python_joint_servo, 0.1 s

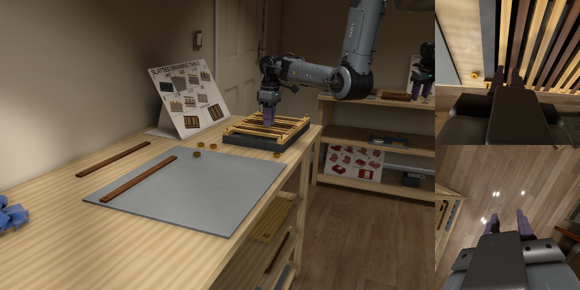R joints -14 8 10 114 -5 -83 3, 408 -378 144, 29 -20 -94, -10 -98 18, 40. L joints -3 3 5 99 26 -96 8, 402 329 89, 0 0 -100, 63 -77 0, 19. Torso joints 668. Base. Camera -825 956 469, 89 -31 -32, -33 -95 0
right.servo_j([-0.244, 0.140, 0.178, 1.992, -0.080, -1.451, 0.047])
right.gripper.move(0.040)
left.servo_j([-0.060, 0.045, 0.089, 1.728, 0.458, -1.682, 0.144])
left.gripper.move(0.019)
torso.move(0.668)
base.move(0.000, 0.000, 0.000)

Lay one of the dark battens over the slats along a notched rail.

right.servo_j([-0.244, 0.140, 0.177, 1.992, -0.080, -1.451, 0.047])
left.servo_j([-0.119, 0.022, 0.220, 1.809, 0.353, -1.706, -0.078])
